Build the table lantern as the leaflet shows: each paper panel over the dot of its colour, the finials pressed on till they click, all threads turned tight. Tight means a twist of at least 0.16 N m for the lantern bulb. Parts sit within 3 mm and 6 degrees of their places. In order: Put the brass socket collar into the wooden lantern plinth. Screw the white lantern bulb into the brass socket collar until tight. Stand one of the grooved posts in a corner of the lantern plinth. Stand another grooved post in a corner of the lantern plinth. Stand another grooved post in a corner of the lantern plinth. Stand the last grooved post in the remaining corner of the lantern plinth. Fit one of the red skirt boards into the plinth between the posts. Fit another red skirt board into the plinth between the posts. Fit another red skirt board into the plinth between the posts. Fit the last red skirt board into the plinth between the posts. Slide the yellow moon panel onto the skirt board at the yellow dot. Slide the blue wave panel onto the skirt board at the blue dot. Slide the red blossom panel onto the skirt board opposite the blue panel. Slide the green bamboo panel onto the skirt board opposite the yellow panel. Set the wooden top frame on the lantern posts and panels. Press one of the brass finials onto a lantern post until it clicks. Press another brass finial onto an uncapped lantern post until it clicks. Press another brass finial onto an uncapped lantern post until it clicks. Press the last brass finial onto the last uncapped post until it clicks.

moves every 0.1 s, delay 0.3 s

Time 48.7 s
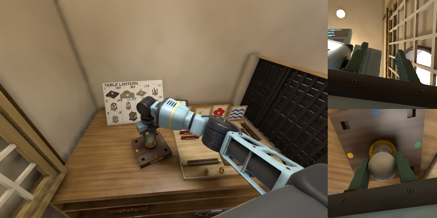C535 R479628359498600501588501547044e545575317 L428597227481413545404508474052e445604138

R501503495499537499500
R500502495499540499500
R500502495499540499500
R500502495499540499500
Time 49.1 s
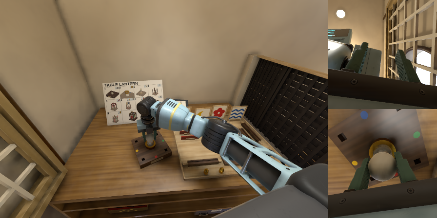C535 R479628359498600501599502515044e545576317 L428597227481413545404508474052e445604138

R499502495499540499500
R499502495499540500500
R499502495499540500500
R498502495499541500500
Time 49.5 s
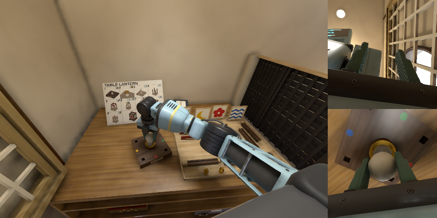C535 R480628359499600501590502457044e544579316 L428597227481413545404508474052e445604138

R498502496499541500500
R498502496499540500500
R498502496499540500500
R498502496499534500500
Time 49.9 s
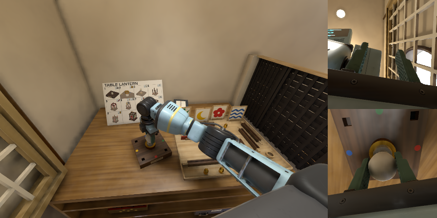C535 R480628359499600501550502413044e543581314 L428597227481413545404508474052e445604139

R497502497499519500500
hold
hold
hold
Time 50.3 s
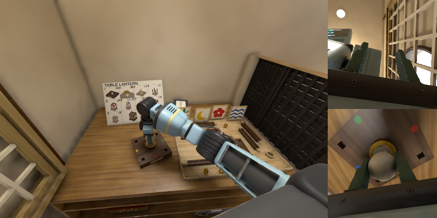C535 R480628359499600501500501400044e541584313 L428597227481413545404508474052e445604139

R499500500500500500500
hold
hold
R499500500
R500500500
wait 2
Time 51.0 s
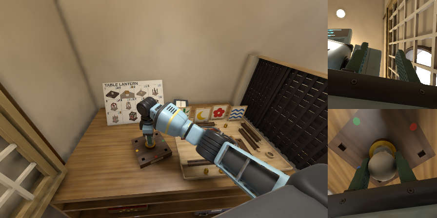C535 R480628359499600501498501400044e541584313 L428597227481412544404508474052e445604139

hold
R500500500500500500511
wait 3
R500501500500497500500
R499501499499479500500
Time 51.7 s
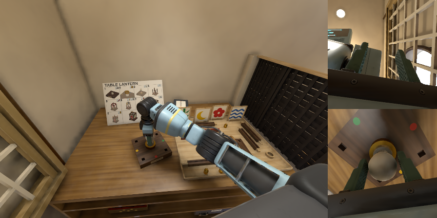C535 R480628359499600501498501400055e541584313 L428597228481412544404508474052e445604139

R498501497499458500500
R498501498499448501500
R499501499500446501500
R500500501500445500500
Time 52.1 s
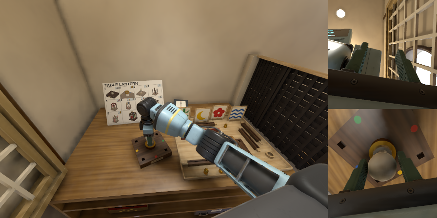C535 R480628359499600500511500401055e541584313 L428597228481413544404508474052e445604139

R500500500500445500500e504490505
R500500500500445500500
R501500500500445500500
R500500500499445500500
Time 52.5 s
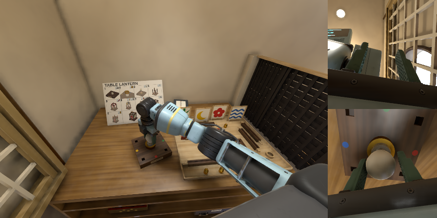C535 R479628359499600500579501438055e542582314 L428597228481413544404508474052e445604139

R500500500499445500500
R500500500500445500500
R500500500500445500500
R500500500500445500500e503491504
